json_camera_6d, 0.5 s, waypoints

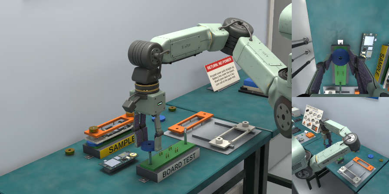R 10 122 1188, 4 94 33, -75 -19 64, 48. Base. Camera 616, -4 -94 -33
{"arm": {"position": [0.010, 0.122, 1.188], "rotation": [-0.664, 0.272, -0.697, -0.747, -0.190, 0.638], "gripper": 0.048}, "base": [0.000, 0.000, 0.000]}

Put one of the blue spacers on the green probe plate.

{"arm": {"position": [0.010, 0.126, 1.189], "rotation": [-0.665, 0.271, -0.696, -0.746, -0.190, 0.638], "gripper": 0.040}, "base": [0.000, 0.000, 0.000]}
